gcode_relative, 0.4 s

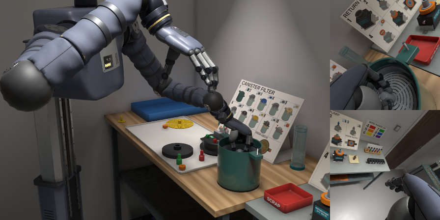R 448 -278 1361, 0 0 -100, 100 0 0, 96, tips 15 -12 123, 21 106 124, 4 106 125, -13 107 122, -28 104 102. L 516 247 978, -1 0 -100, -95 -32 0, 11, tips 15 -32 124, 24 -55 126, 5 -60 125, -10 -42 56, -22 -42 51. Base. Camera 667 -1116 1578, -29 91 -31, 95 31 -1

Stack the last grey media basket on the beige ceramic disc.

T2 G91 G1 X0.0 Y0.0 Z0.0 A0.0 B0.0 C0.0 S13.3
T2 M100 (thumb) 0.5 13.9 3.6
T2 M100 (index) 1.0 -4.7 1.0
T2 M100 (middle) 0.2 -10.5 4.0
